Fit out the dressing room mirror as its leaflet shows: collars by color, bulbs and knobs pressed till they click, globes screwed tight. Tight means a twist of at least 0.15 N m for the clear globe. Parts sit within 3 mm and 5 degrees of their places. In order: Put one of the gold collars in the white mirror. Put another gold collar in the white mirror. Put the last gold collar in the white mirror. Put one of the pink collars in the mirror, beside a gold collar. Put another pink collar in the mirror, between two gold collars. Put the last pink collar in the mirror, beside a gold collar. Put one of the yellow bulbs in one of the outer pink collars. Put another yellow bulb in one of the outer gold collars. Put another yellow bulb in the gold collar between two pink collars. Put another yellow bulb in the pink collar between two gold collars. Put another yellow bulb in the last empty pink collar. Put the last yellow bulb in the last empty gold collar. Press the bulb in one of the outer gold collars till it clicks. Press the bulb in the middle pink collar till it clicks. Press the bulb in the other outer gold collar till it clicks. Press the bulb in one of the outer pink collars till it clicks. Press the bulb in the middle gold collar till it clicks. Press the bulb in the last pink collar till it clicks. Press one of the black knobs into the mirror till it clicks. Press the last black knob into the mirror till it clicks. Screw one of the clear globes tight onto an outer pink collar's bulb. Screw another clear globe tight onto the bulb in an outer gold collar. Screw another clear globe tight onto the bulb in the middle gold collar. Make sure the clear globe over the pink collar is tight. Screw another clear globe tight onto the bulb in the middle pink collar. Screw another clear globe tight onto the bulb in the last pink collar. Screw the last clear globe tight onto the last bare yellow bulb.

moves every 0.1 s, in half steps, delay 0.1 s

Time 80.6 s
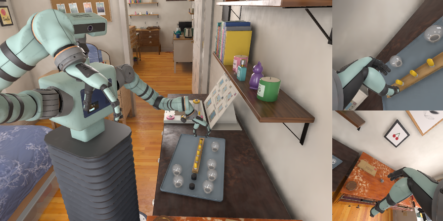C526 R456555366500600500588500452081t513490603i518589604m503590605e375552365 L538659503500600500400500508044t513489605i518433606m504433605e481638567

hold
hold
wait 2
L500498504
hold
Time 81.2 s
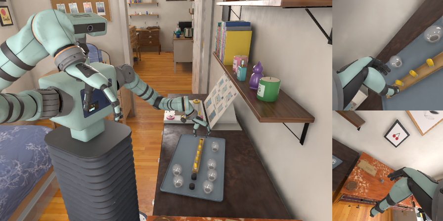C526 R456555366500600500588500452081t513490603i518589604m503590605e375552365 L538659503500600500400500508044t513489605i518433606m504433605e481638567

hold
hold
L499510502t500494500i500505500m500505500
L497526501
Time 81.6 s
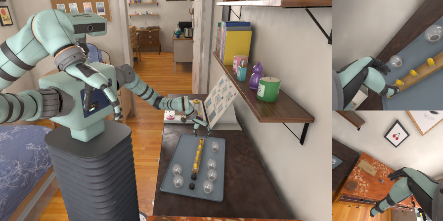C526 R456555366500600500588500452081t513490603i518589604m503590605e375552365 L539660503500600500400500508044t513489605i518433606m504433605e480638568

L497530501t500494500i500506500m500505500
L499528502t500495500i500506500m500505500
L499524502t500495500i500507500m500505500
L499518502i500507500m500505500
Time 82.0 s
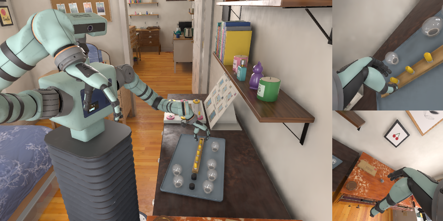C526 R456555366500600500588500452081t513490603i518589604m503590605e375552365 L539667503500600500400500508030t513482605i518440606m504439605e479639568

Lt500495500i500507500m500505500
Lt500495500i500507500m500505500
L497498501t500495500i500507500m500505500
Lt500495499i500507499m500505500
